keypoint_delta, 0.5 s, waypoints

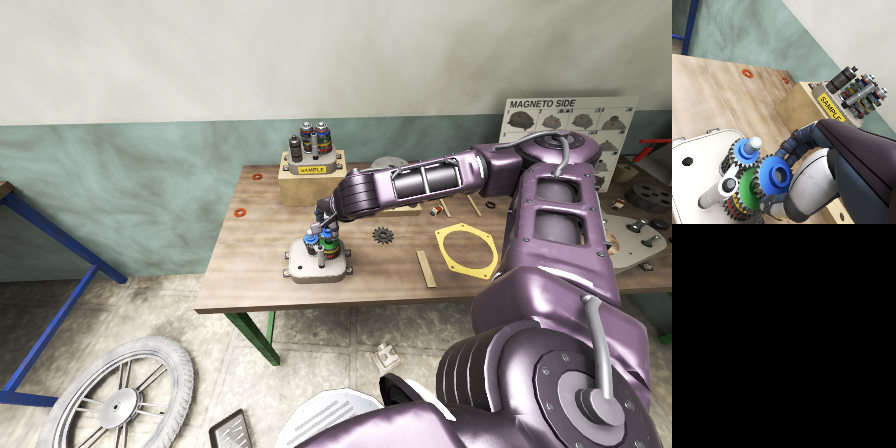R -19 432 364, -1 100 0, -46 0 89, 38, tips 12 12 104, 20 63 106, 5 63 105, -9 35 47, -18 35 43. Base. Head -29 49. Camera 561, 0 75 66, 100 0 0

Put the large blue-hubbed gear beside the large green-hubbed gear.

R500527500494501513508501487t502527493i498485497m499488496r500500500l500500500
